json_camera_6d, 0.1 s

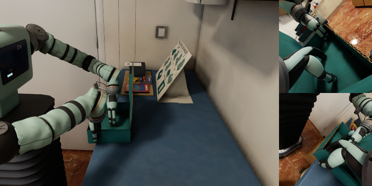R -167 171 806, -2 96 26, -6 -27 96, 26, tips 13 24 104, 18 63 105, 4 63 105. L -124 119 941, -2 91 41, -16 -41 90, 63, tips 12 -1 104, 17 -77 105, 3 -77 105. Base. Camera 1382, 2 -91 -42
{"right": {"position": [-0.167, 0.171, 0.806], "rotation": [-0.998, -0.005, -0.067, -0.064, -0.266, 0.962], "gripper": 0.026, "thumb": [0.013, 0.024, 0.104], "index": [0.018, 0.063, 0.105], "middle": [0.004, 0.063, 0.105]}, "left": {"position": [-0.124, 0.119, 0.941], "rotation": [-0.987, 0.052, -0.154, -0.161, -0.411, 0.897], "gripper": 0.063, "thumb": [0.012, -0.001, 0.104], "index": [0.017, -0.077, 0.105], "middle": [0.003, -0.077, 0.105]}, "base": [0.000, 0.000, 0.000]}

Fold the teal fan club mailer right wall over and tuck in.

{"right": {"position": [-0.165, 0.173, 0.805], "rotation": [-0.998, -0.006, -0.065, -0.061, -0.267, 0.962], "gripper": 0.011, "thumb": [0.013, 0.025, 0.103], "index": [0.017, 0.056, 0.105], "middle": [0.004, 0.060, 0.105]}, "left": {"position": [-0.125, 0.130, 0.948], "rotation": [-0.987, 0.042, -0.157, -0.160, -0.429, 0.889], "gripper": 0.048, "thumb": [0.015, -0.005, 0.105], "index": [0.017, -0.076, 0.105], "middle": [0.004, -0.077, 0.108]}, "base": [0.000, 0.000, 0.000]}
